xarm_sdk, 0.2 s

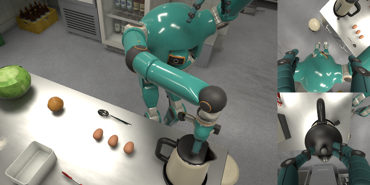R 642 -208 1069, 2 4 -100, -70 71 2, 44, tips 0 -31 146, 12 30 147, -12 30 147. L 303 -33 1331, 0 0 -100, 0 -100 0, 126, tips 0 75 145, 12 -74 147, -12 -74 147. Camera 930 -532 1745, -63 24 -74, 34 94 1
right.set_servo_cartesian([641.9, -208.0, 1068.9, 179.0, 2.4, -135.5])
right.set_gripper_position(299)
right.move_thumb(0.0, -31.4, 145.6)
right.move_index(11.5, 30.3, 146.9)
right.move_middle(-11.5, 29.8, 146.8)
left.set_servo_cartesian([302.8, -32.7, 1331.3, 179.9, 0.0, 0.1])
left.set_gripper_position(850)
left.move_thumb(0.0, 75.1, 145.4)
left.move_index(11.5, -74.1, 146.5)
left.move_middle(-11.5, -74.1, 146.5)

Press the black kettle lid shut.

right.set_servo_cartesian([646.8, -203.5, 1054.9, 179.5, 1.9, -135.5])
right.set_gripper_position(298)
right.move_thumb(0.0, -31.3, 145.7)
right.move_index(11.5, 30.9, 146.8)
right.move_middle(-11.5, 29.5, 146.1)
left.set_servo_cartesian([302.7, -32.8, 1331.3, 179.9, 0.0, 0.1])
